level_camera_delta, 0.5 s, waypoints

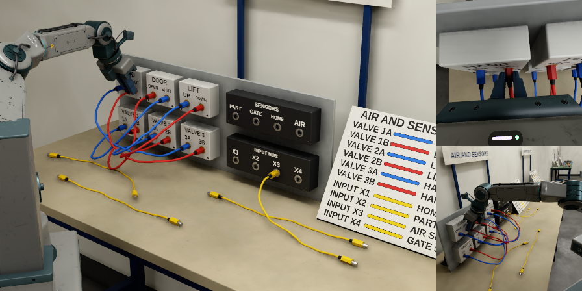R -275 639 2119, 33 86 39, 77 0 -64, 13. Base. Camera 847, 0 36 93, 100 1 0

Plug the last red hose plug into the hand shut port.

R499499499500500500515 B500500500
